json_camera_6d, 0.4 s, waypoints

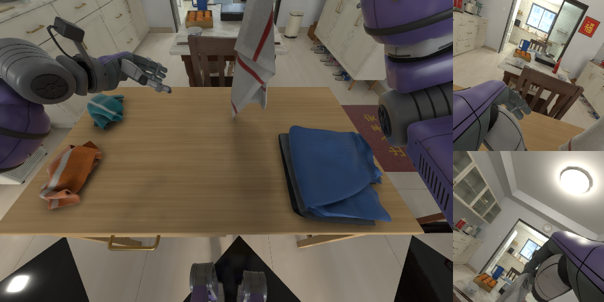R 81 -397 262, -19 -19 96, -17 -96 -22, 0, tips 14 50 120, 21 60 126, 4 51 122, -12 50 122. L -163 -185 406, 77 11 63, 34 77 -54, 72, tips 15 -4 124, 21 -90 126, 4 -90 125, -12 -91 122. Base. Head 0 54. Camera 1215, 0 -58 -81
{"right": {"position": [0.081, -0.397, 0.262], "rotation": [-0.966, 0.210, -0.150, -0.174, -0.959, -0.223], "gripper": 0.000, "thumb": [0.014, 0.050, 0.120], "index": [0.021, 0.060, 0.126], "middle": [0.004, 0.051, 0.122], "ring": [-0.012, 0.050, 0.122]}, "left": {"position": [-0.163, -0.185, 0.406], "rotation": [0.541, -0.633, -0.553, 0.342, 0.767, -0.544], "gripper": 0.072, "thumb": [0.015, -0.004, 0.124], "index": [0.021, -0.090, 0.126], "middle": [0.004, -0.090, 0.125], "ring": [-0.012, -0.091, 0.122]}, "base": [0.000, 0.000, 0.000], "head": [0.000, 0.951]}

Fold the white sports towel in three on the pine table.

{"right": {"position": [0.082, -0.397, 0.262], "rotation": [-0.966, 0.209, -0.151, -0.173, -0.959, -0.223], "gripper": 0.000, "thumb": [0.021, 0.080, 0.101], "index": [0.019, 0.032, 0.113], "middle": [0.005, 0.044, 0.119], "ring": [-0.012, 0.050, 0.122]}, "left": {"position": [-0.162, -0.185, 0.406], "rotation": [0.542, -0.633, -0.553, 0.342, 0.767, -0.544], "gripper": 0.072, "thumb": [0.015, -0.003, 0.124], "index": [0.021, -0.089, 0.126], "middle": [0.004, -0.089, 0.125], "ring": [-0.012, -0.090, 0.122]}, "base": [-0.010, 0.053, -0.002], "head": [-0.001, 0.951]}
